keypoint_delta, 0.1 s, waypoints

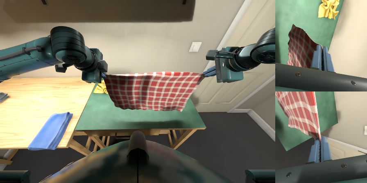R 309 238 347, 1 78 62, 0 -62 78, 2. L -155 243 348, 0 79 61, 1 -61 79, 2. Base. Head 0 45. Camera 1409, 0 71 71, 100 0 0

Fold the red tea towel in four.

R502499500497498502497504495 L500499500500504495500498502 B456467500 E504499
